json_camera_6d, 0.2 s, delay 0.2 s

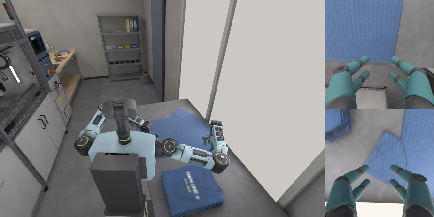R 371 298 1167, -2 83 55, -33 -53 78, 45, tips 19 -31 131, 19 31 131, -19 31 131, -19 -31 131. L -116 312 1153, -2 83 56, 33 53 -78, 46, tips 19 32 131, 19 -31 131, -19 -31 131, -19 31 131. Base. Camera 1810, 1 -83 -56
{"right": {"position": [0.371, 0.298, 1.167], "rotation": [-0.943, 0.170, -0.286, -0.333, -0.528, 0.781], "gripper": 0.045, "thumb": [0.019, -0.031, 0.131], "index": [0.019, 0.031, 0.131], "middle": [-0.019, 0.031, 0.131], "ring": [-0.019, -0.031, 0.131]}, "left": {"position": [-0.116, 0.312, 1.153], "rotation": [0.945, -0.166, 0.281, 0.326, 0.530, -0.783], "gripper": 0.046, "thumb": [0.019, 0.032, 0.131], "index": [0.019, -0.031, 0.131], "middle": [-0.019, -0.031, 0.131], "ring": [-0.019, 0.031, 0.131]}, "base": [0.000, 0.000, 0.000]}

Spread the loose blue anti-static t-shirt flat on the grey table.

{"right": {"position": [0.389, 0.326, 1.178], "rotation": [-0.964, 0.141, -0.225, -0.265, -0.543, 0.797], "gripper": 0.046, "thumb": [0.019, -0.031, 0.131], "index": [0.019, 0.031, 0.131], "middle": [-0.019, 0.031, 0.131], "ring": [-0.019, -0.031, 0.131]}, "left": {"position": [-0.099, 0.337, 1.156], "rotation": [0.964, -0.141, 0.225, 0.266, 0.540, -0.798], "gripper": 0.046, "thumb": [0.019, 0.031, 0.130], "index": [0.019, -0.031, 0.131], "middle": [-0.019, -0.031, 0.131], "ring": [-0.019, 0.031, 0.131]}, "base": [0.000, 0.000, 0.000]}
